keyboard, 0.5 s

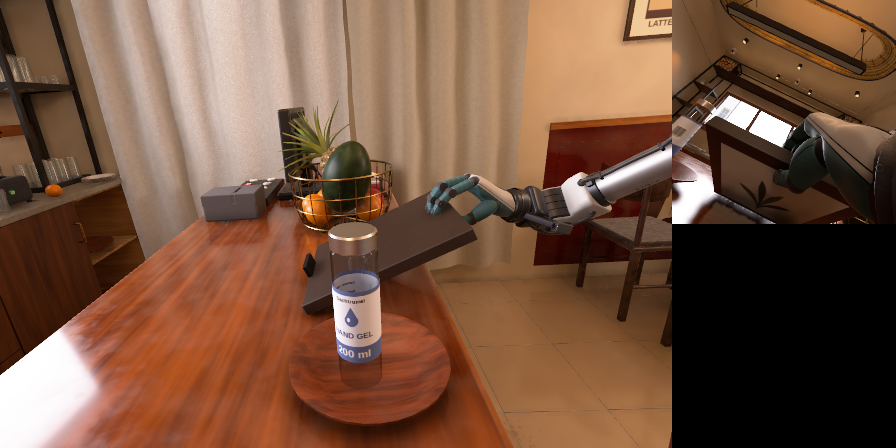R 173 207 606, -90 41 -17, -41 -91 2, 14, tips 15 33 124, 20 61 125, 4 62 125, -13 62 122. Camera 325, -2 32 95, 100 7 0

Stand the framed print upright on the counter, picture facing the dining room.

> a58 r73 w4 k1 l20 x14
